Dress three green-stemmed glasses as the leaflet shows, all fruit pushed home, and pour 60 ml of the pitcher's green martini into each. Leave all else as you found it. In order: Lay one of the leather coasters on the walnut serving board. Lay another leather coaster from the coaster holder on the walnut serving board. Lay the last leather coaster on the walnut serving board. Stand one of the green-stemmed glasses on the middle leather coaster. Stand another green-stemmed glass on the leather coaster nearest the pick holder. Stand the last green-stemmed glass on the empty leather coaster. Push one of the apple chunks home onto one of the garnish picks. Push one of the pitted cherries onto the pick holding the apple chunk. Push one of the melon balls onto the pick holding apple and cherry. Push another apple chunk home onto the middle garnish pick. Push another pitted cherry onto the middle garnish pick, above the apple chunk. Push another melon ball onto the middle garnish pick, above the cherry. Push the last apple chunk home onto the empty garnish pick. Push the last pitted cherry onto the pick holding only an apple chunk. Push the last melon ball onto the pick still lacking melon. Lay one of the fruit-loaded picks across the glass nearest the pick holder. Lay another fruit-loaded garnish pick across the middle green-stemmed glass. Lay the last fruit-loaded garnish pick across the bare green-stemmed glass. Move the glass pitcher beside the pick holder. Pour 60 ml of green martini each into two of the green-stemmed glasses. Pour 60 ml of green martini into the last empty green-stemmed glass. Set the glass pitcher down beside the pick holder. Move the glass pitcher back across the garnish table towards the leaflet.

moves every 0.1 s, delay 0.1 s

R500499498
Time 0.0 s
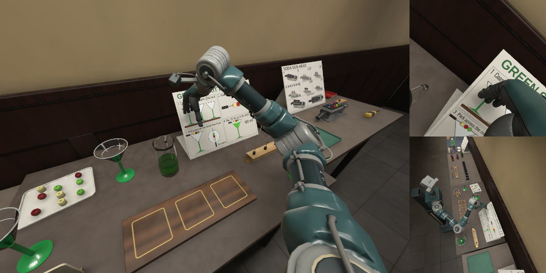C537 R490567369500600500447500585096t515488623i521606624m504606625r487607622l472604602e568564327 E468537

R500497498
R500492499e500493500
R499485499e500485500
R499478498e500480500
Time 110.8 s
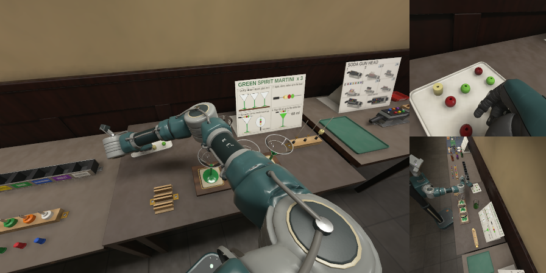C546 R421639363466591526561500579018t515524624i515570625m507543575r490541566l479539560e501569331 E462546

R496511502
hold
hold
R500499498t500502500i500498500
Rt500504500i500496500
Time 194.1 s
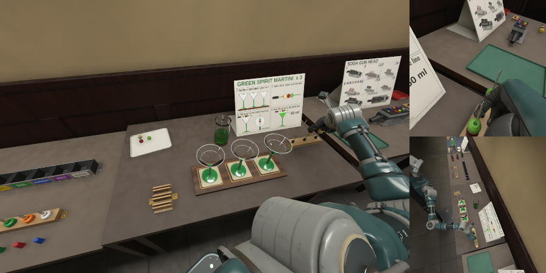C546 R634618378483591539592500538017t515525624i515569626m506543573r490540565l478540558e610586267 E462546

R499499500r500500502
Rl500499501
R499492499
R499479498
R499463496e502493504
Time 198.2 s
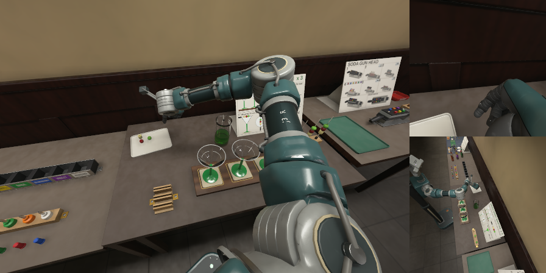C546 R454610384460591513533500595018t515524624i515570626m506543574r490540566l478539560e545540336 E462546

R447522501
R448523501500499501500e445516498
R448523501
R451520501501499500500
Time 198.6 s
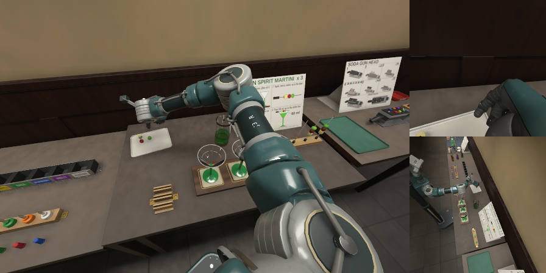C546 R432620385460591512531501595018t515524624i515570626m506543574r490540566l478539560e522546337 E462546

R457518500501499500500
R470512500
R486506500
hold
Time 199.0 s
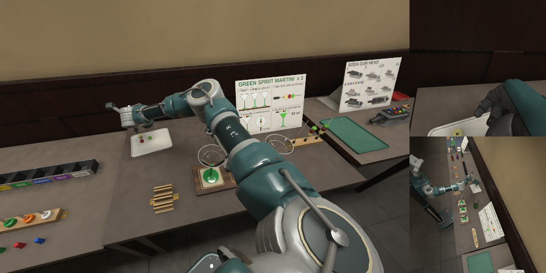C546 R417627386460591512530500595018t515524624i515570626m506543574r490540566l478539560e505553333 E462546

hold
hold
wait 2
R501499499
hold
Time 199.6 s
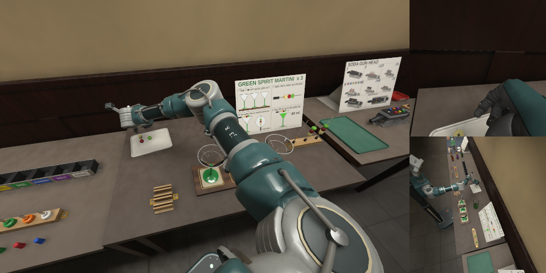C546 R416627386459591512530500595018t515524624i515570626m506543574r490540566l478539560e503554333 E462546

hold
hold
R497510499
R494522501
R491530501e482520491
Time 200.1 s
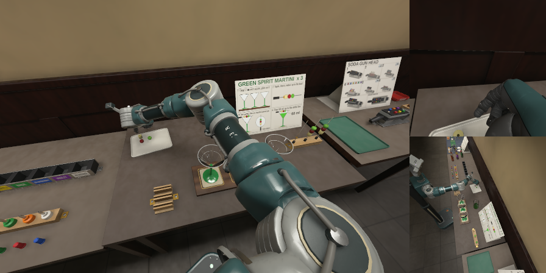C546 R416628386459590513530500595018t515524624i515570626m506543574r490540566l478539560e503555333 E462546

R490529502
R491525501
R493520501
R496511500
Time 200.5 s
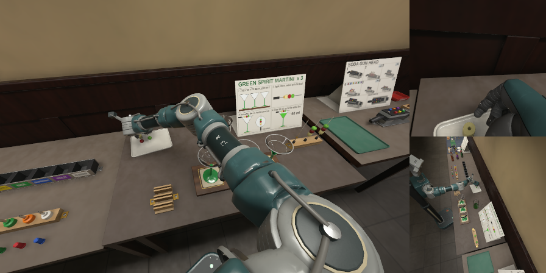C546 R413640387460591512530500595018t515524624i515570626m506543574r490540566l478539560e496563329 E462546

hold
hold
Rt500502500i499497500
Rt501505500i500495500
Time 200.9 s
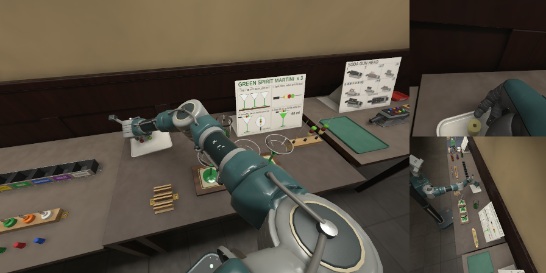C546 R411643388459591512530500595018t515524624i515570625m506543574r490540566l478539560e494566328 E462546

Rt500504500i500495500
Rt500504500i500494500
Rt500503500i500495500
Rt500503500i501494500
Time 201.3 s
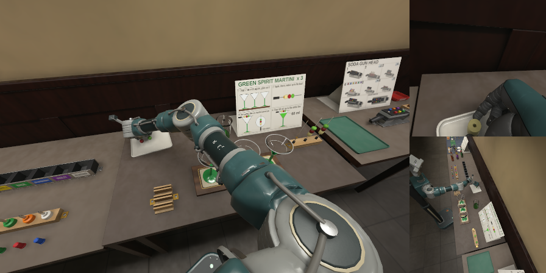C546 R411643388459591513530500595010t515529624i515564626m506543574r490540566l478539560e494566328 E462546

Rt500503500i501494500
Rt500501500i500497499
Rt501506498i501494497m500500498r500500498l501500499
Rt501511497i502490496m500500497r500500497l501500497
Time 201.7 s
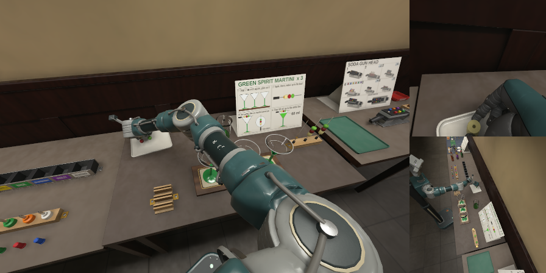C546 R411643388459591513530500595008t515529625i516560626m506543574r490540566l478539560e494566328 E462546

Rt501513496i502489496
Rm500500497r500500497l501500497
Rm500500497r500500497l501501497
Rm500500497
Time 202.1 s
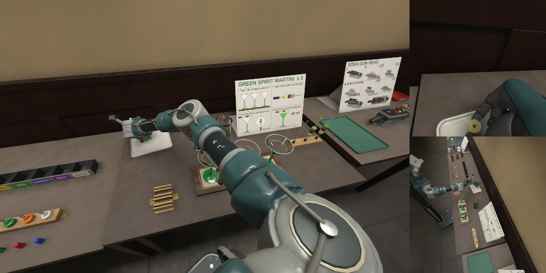C546 R411643388459591513530500595006t515531624i516560625m506544571r490540563l479539556e494566328 E462546

Rm500500497r500500497l500500498
R501497499m500500497l500500498
R501486499m500500497r500501497l500500498
R503474498
R514468497m500500497r500501498l500501498
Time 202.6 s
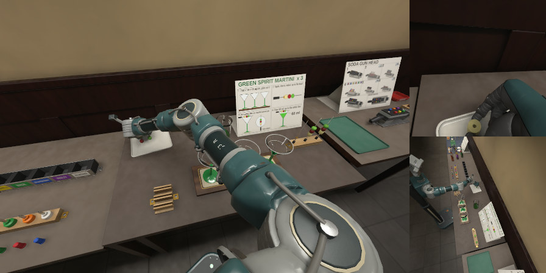C546 R412641388459591512530500595006t515531624i516560625m506544567r490540559l479540553e495565328 E462546

R528469496500501500500e531471515
R542472496
R549476495500502500500t502512497m500501498r500501499l500501499
R553479494
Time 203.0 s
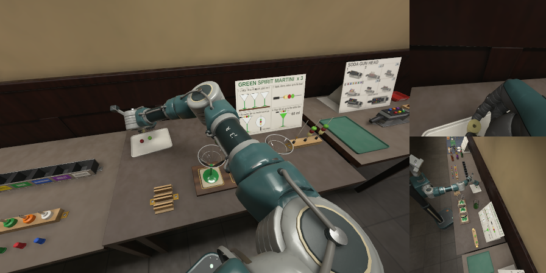C546 R422629387459590513531500595006t515531624i516560625m506544564r490541557l478541551e507554334 E462546

R553479494499502500500
R553479493r499501499e551483504
R553479493500502499500e551484500
R553478494e554485496
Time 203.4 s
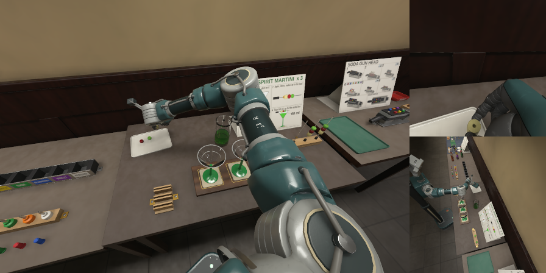C546 R443621385459590514533500594007t516531624i516560625m506545562r490542556l478541551e529546338 E462546

R554479494500502500500
R554479494499502500500
R553479494
R552479494500501499500
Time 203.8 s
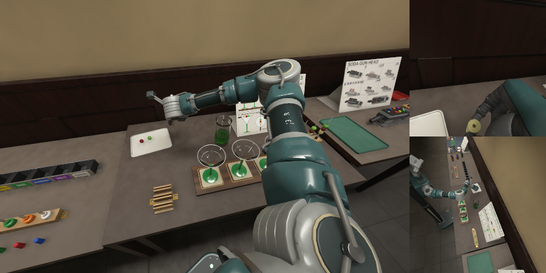C546 R465612383460590515536500593007t516531624i516560625m506545562r489542556l478541551e552542335 E462546

R553479494500502499500e552501479
R553479494500502500500e552504475
R553479494500503500500
R553482494500503500500
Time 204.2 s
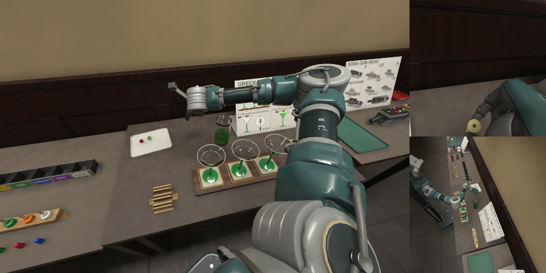C546 R486603382460590516538500593007t516531624i516560625m506545562r489542556l478541551e574542327 E462546

R553484494500504500500
R554486494500505499500
R554487493500506499500
R554489493500507500500
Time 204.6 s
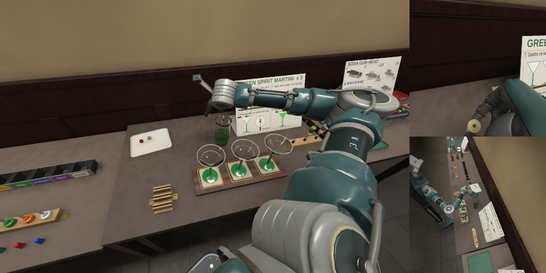C546 R508596380461590518543500590007t516531624i516560625m506545562r489542556l478541551e592550314 E462546

R554491493500508500500
R555494494500509500500
R555496494500510500500e519530464
R556497493500511499500
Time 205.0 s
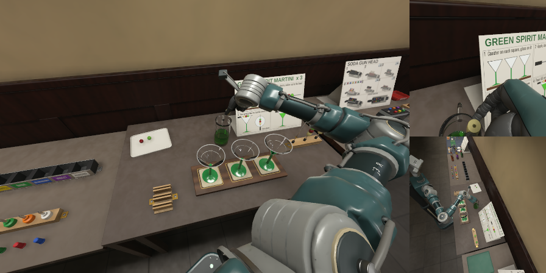C546 R530593378463590522553500585007t516531624i516560625m506545562r489542556l478541551e604561300 E462546

R556498493500511499500
R556500493499511499500
R556500493500512500500
R556500493500512500500e506518471
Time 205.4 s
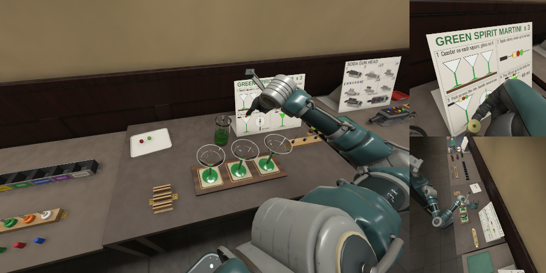C546 R554592376468591527565500576007t516531624i516560625m506545562r489542556l478541551e609571286 E462546

R556500493500512500500e504517474
R555500493500512500500e502513478
R555500493500512499500e503508478
R555500494500512499500e502507481
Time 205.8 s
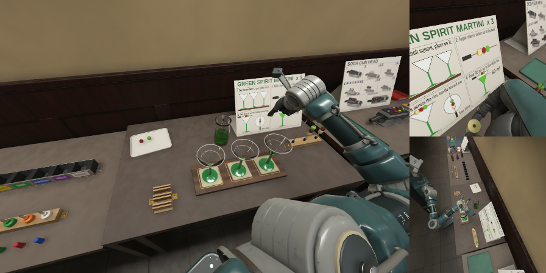C546 R577592374472591532577501564007t516531624i516560625m506545562r489542556l478541551e611578275 E462546

R555499494500512499500e501506485
R555499494500512500500e501506486
R554500494500512500500e501503489
R548500495500511500500e501501492
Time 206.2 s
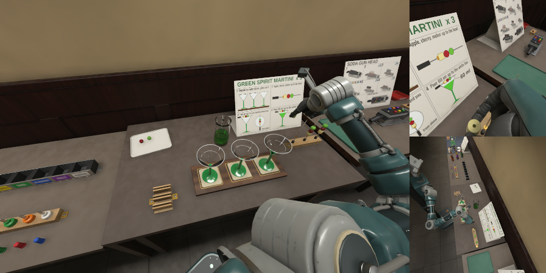C546 R601592372478591536587501550007t516531624i516560625m506545562r489542556l478541551e612580267 E462546

R540500495500509499500e500501496
R523499497500506499500
hold
R499499500
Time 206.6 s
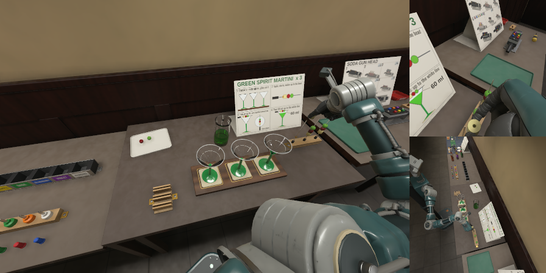C546 R617593371483591538592501539007t516531624i516560625m506545562r489542556l478541551e612581265 E462546

hold
hold
hold
R498500500
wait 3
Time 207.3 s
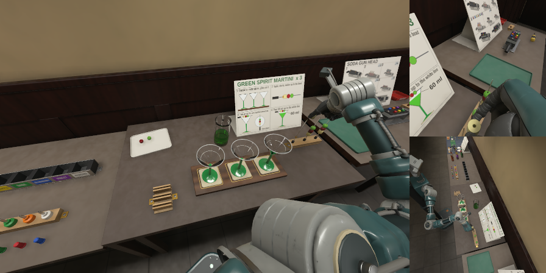C546 R617593371484591539592500538007t516531624i516560625m506545562r489542556l478541551e612581265 E462546

R498502503
R498505507
R498507509
R499508508
R500508505
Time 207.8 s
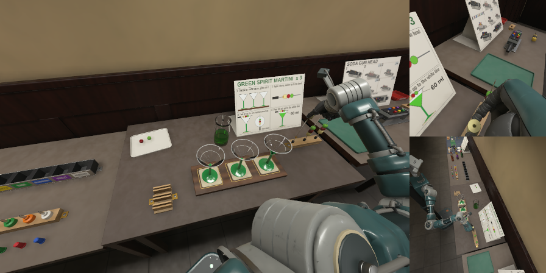C546 R617595373484591539592500538007t516531624i516560625m506545562r489542556l478541551e612581267 E462546

R502508502
R502508501
R502508501
R501505500
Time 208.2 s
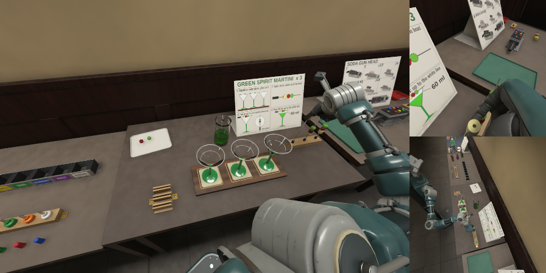C546 R618598375484591538592500538007t516531624i516560625m506545562r489542556l478541551e612581267 E462546

hold
R499500499
hold
Rt502516495i502487496m500500501
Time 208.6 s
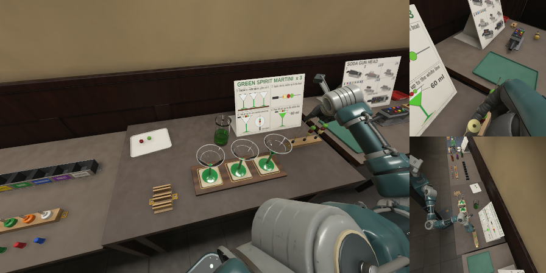C546 R618600375483591539592500538007t516531624i516560625m506545562r489542556l478541551e612581267 E462546

Rt504525490i504477491r500500501l501500501
R499502500t504530487i505472487
R498519499t503530487i506470486r500501500
R497536499i506469485e497511493
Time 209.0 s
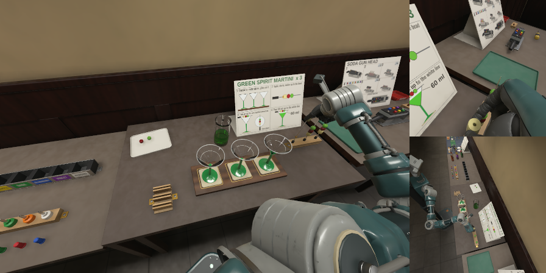C546 R618601375484591539592500538005t517533623i515560625m506545563r490542557l478541551e612581267 E462546

R497543499l500500499e496513493
R498540499e496512496
R498538499
R499535499
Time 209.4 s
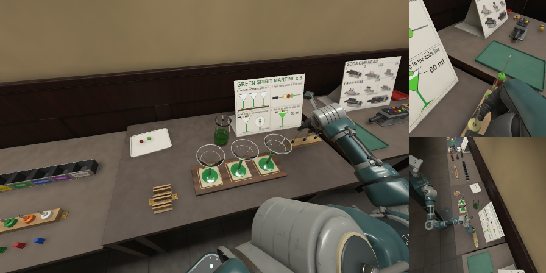C546 R618618375484591538592501538005t517533624i516560625m506545563r490543556l478542551e610585264 E462546

R499525499
R499514499
R498507500
R499506499
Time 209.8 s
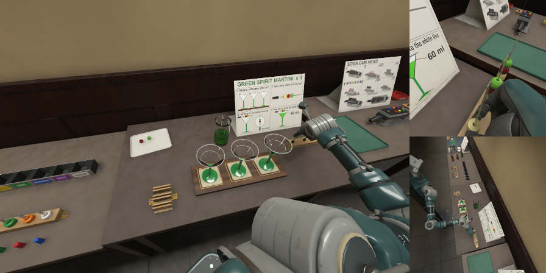C546 R618627375483591539592500538005t517533624i516560625m506545563r490543556l478541551e609588263 E462546

R499507499
R500509499
hold
hold
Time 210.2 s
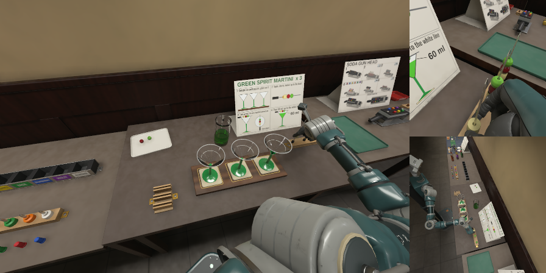C546 R618627376484590540592500539005t517533623i516560625m506545563r490543556l478541551e610588263 E462546

R500502499t501522491i504476490
R499498499t500508498i501492498
R499498500t500499500i501500500
Rt500499500i500501500
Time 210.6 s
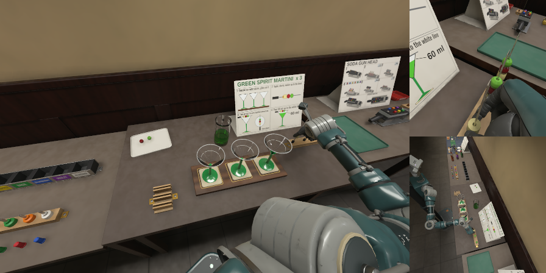C546 R618627375483591539592500538006t517532624i516561626m506545563r490543556l478541551e610588263 E462546

Rt500499500i500502500
Rt500499500i500502500
Rt500495500i500506500m500499502r500499501l500499501
Rt499494500i500506499m500501504r500500503
